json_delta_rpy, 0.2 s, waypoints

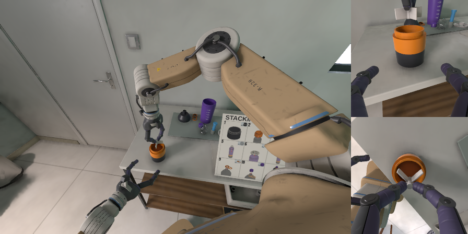R 450 -166 141, 0 -1 -100, 22 -98 1, 7, tips 0 -12 146, 0 12 147. L 399 -80 48, 53 -82 -24, -84 -54 0, 104, tips 0 61 146, 0 -60 147. Base. Head -33 39. Camera 93 -46 577, 65 -42 -63, -54 -84 0

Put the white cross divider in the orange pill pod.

{"right": {"position": {"x": 0.3, "y": 2.1, "z": -11.4}, "rotation": {"roll": 0.4, "pitch": -0.2, "yaw": 2.5}, "grip": 0.00, "thumb": {"thumb_x": 0.0, "thumb_y": 6.7, "thumb_z": -2.9}, "index": {"index_x": 0.0, "index_y": -10.5, "index_z": -4.8}}, "left": {"position": {"x": 0.4, "y": -0.1, "z": -0.6}, "rotation": {"roll": 0.1, "pitch": 0.0, "yaw": 0.0}, "thumb": {"thumb_x": 0.0, "thumb_y": 0.2, "thumb_z": 0.0}, "index": {"index_x": 0.0, "index_y": -0.4, "index_z": -0.1}}, "base": {"forward": 0.4, "left": -0.5, "turn_left": 0.0}, "head": {"pan": 0.3, "tilt": 0.0}}
